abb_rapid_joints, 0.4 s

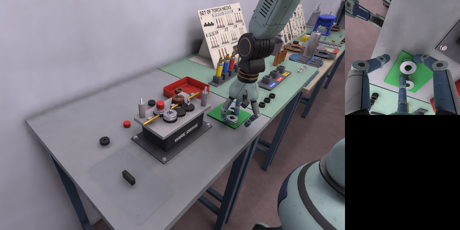R joints 19 20 136 7 17 -25, 302 -108 29, 1 0 -100, 100 -1 1, 60, tips 0 -39 147, 32 18 148, -33 19 148. Torso joints 292. Base. Camera 68 484 467, 54 -60 -59, -73 -68 3
MoveAbsJ [18.6,19.5,136.4,7.4,17.4,-25.1], vmax, fine, tool0;
g_MoveTo 60.1;
Set_thumb [0.0,-39.4,147.0];
Set_index [32.3,18.2,148.0];
Set_middle [-32.7,18.8,147.7];
Set_torso [291.7];
Set_base [0.0,0.0,0.0];

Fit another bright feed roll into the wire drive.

MoveAbsJ [18.6,19.8,136.5,7.6,17.0,-25.4], vmax, fine, tool0;
g_MoveTo 45.4;
Set_thumb [0.0,-33.2,146.0];
Set_index [27.4,15.8,145.2];
Set_middle [-27.6,15.8,145.3];
Set_base [-0.1,0.1,0.0];
